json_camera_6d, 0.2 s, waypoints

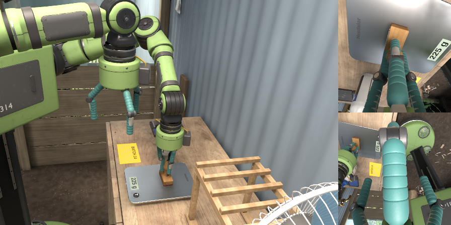R -110 20 646, -7 89 46, -52 36 -78, 102. L -7 177 918, -7 89 45, -51 36 -78, 15. Camera 643, 7 -89 -46
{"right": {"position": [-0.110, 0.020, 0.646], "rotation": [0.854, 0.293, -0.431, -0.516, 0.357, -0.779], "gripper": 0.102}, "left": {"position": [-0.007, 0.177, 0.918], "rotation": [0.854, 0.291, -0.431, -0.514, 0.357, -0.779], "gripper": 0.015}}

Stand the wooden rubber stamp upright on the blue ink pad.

{"right": {"position": [-0.110, 0.020, 0.646], "rotation": [0.854, 0.293, -0.431, -0.516, 0.357, -0.779], "gripper": 0.102}, "left": {"position": [-0.023, 0.144, 0.930], "rotation": [0.855, 0.291, -0.429, -0.513, 0.357, -0.781], "gripper": 0.010}}
